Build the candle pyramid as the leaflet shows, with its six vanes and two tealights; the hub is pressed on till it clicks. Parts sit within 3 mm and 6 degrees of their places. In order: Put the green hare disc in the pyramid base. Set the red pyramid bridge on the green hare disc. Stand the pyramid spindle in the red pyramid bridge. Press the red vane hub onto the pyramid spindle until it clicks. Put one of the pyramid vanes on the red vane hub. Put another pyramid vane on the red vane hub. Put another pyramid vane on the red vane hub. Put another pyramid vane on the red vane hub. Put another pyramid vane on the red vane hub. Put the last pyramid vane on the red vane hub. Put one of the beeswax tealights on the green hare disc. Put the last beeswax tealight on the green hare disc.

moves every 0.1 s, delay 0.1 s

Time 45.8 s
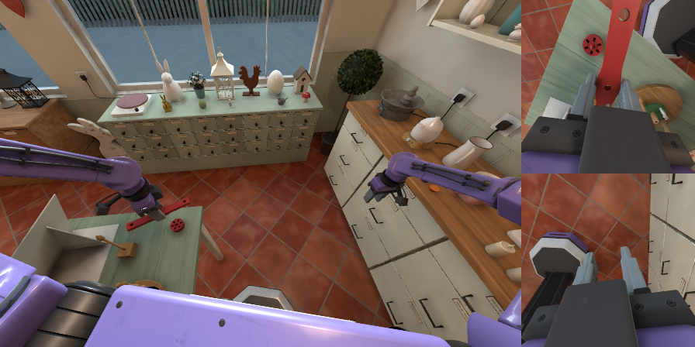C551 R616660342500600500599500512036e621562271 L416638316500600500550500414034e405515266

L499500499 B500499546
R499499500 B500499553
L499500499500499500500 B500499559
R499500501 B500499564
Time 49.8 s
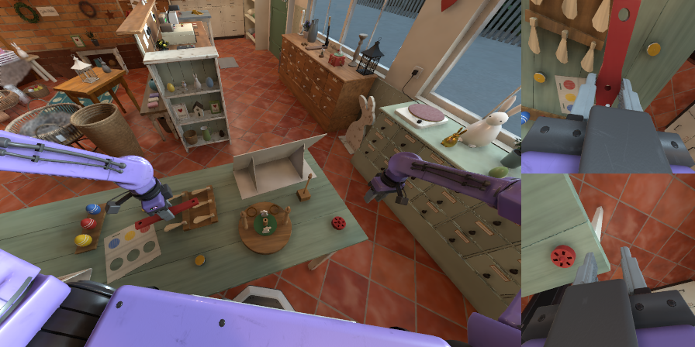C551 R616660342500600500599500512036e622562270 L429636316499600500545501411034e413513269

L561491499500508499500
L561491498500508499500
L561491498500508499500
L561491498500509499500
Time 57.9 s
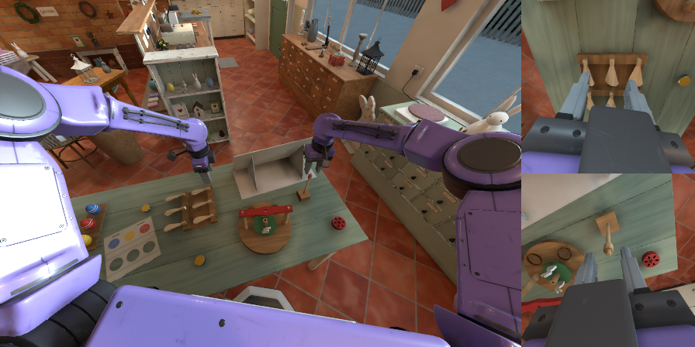C551 R553641363500600500599500510036e588553293 L449639357500600500511500401050e420531299

R501519500
R500515500
R500510499
hold
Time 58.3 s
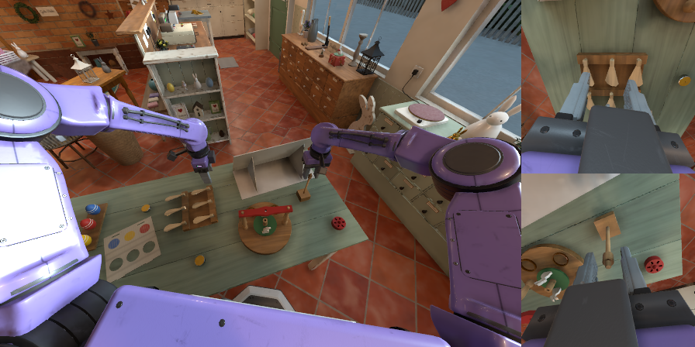C551 R554648362500600500599500510036e587557295 L450639356500600500511500401050e420531298

hold
R500499500500500499464
hold
hold
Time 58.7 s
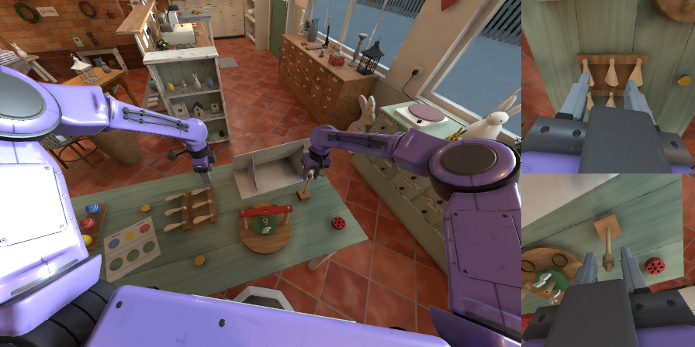C551 R553649362500600500599500510031e587557295 L449639356500600500511500401050e420531298

hold
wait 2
R500491500e505498497
R500480500
R499465499
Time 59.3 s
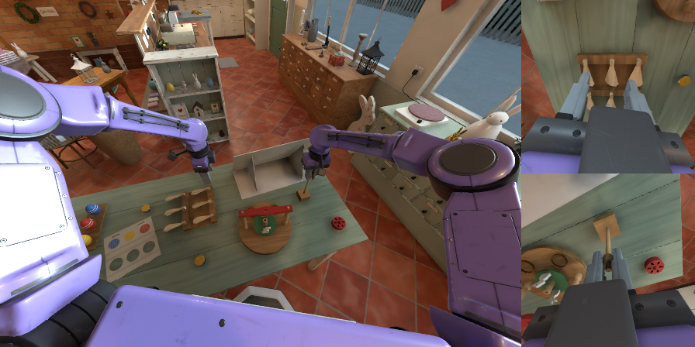C551 R553649362500600500599500510014e587557295 L449639356500600500511500401050e420531298

R495457496500499500500
R485454488500498500500
R473457479500497500500
R464462473500496500500e497472488
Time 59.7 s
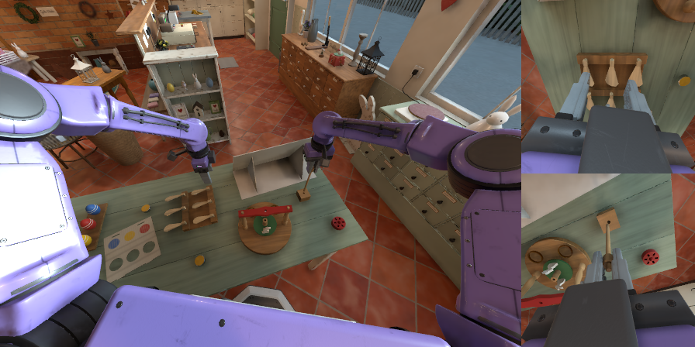C551 R550633360500600500599500512014e587546290 L449639356500600500511500401050e420531298

R461465470499496500500
R460468469499495500500
R459469468499495501500
R458470468499495500500
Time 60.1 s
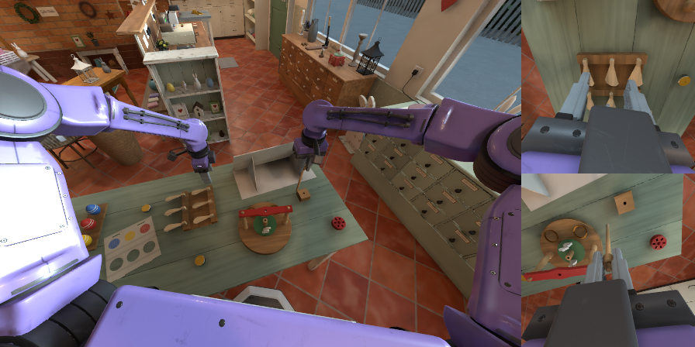C551 R538622351500600501599500516014e586539287 L450640356500600500511500401050e420531299

R457471467499495500500e485480490
R457472467499496500500e484482491
R456474467499495500500e483483491
R457476467500495500500e481483491
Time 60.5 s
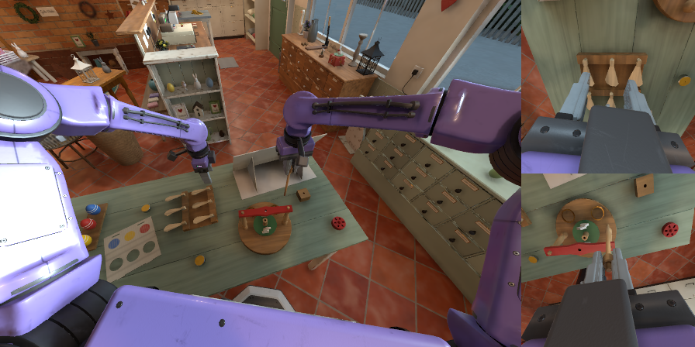C551 R523611339500600500598500522014e581531283 L450639357500600500511500401050e420531299

R459481468500495500500
R467493475
R478504483499498501500
R489507492499499501500
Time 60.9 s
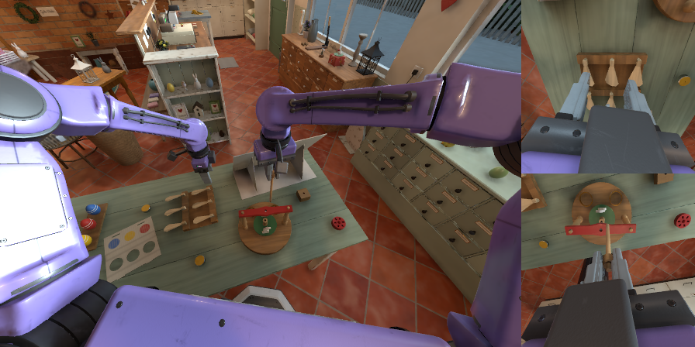C551 R509604328501600501596499528014e574525281 L450639357500600500511500401050e420531299

R496505497
hold
hold
hold
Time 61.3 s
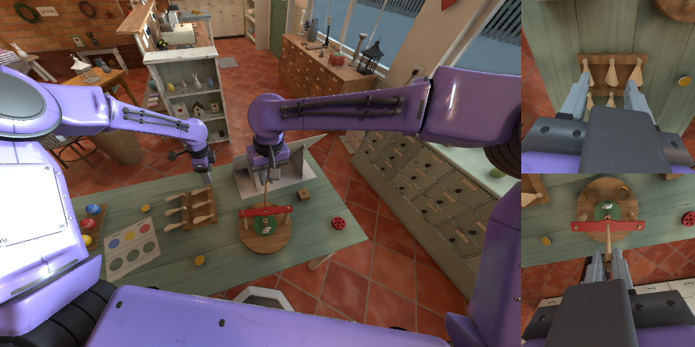C551 R506606326500600500596500528014e572526281 L449639356500600500511500401050e420531298

R501502496
R502504493
R502507493
R501507495
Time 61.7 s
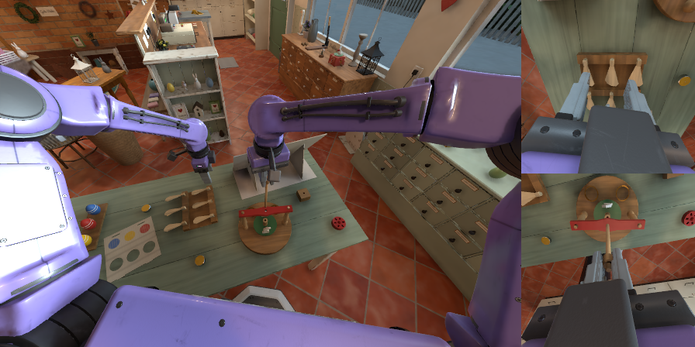C551 R506607324500600500596500528014e573525280 L450639356500600500511500401050e420531298

R500508497
R499507499
R500507500
R500506500
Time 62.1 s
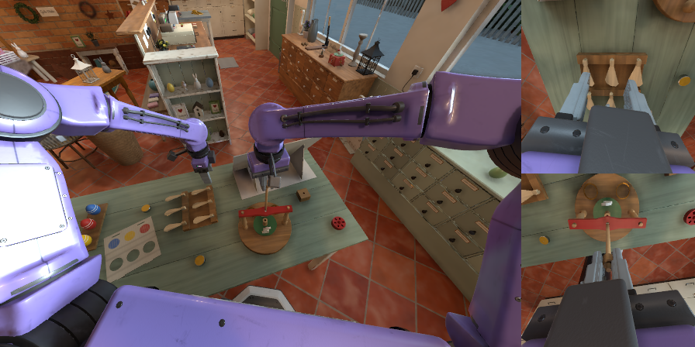C551 R506609324500600500596500528014e572526281 L449639357500600500511500401050e420531299

R500506500
R500506500
hold
hold
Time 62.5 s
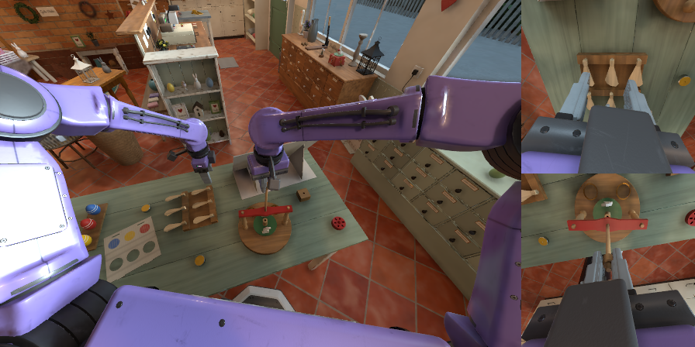C551 R506611324500600500596500528014e572526282 L449639356500600500511500401050e420531298

hold
hold
R501517499e500508507
R500532499e498513512
R500540499e496515513
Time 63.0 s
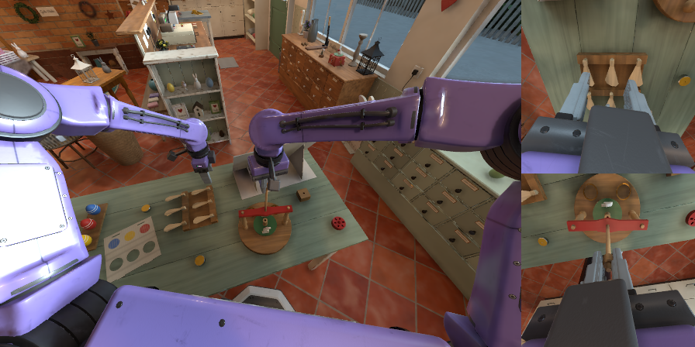C551 R506613324500600500596500528014e572527282 L450639357500600500511500401050e420531299

R500534501e495513511
R500527500
R500520500
R500515499
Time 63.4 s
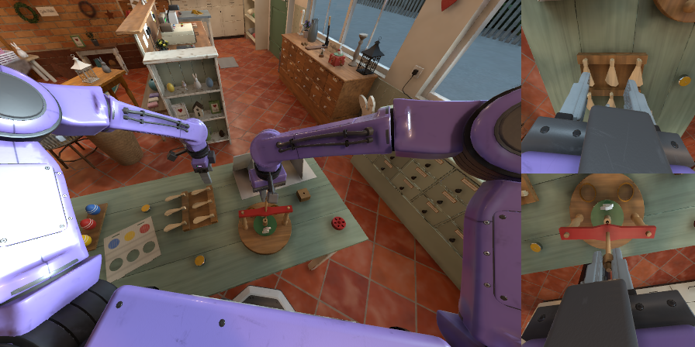C551 R506627323500600499596500528014e570533287 L450640356500600500511500401050e420531298

R500512500
R500511500
R500510500
R500510500
